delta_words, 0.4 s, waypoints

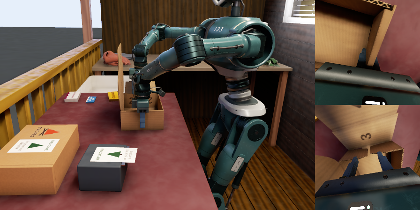R -85 383 1301, -3 100 -2, 100 3 8, 58. L -59 448 1035, -1 100 0, 8 0 -100, 11. Base. Camera 476, 0 33 94, 100 -1 0

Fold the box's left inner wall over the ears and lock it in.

R right 2 down 14 away 3 tipright 1 open 3 L left 1 down 15 away 1 tipaway 0 close 4 B500500500
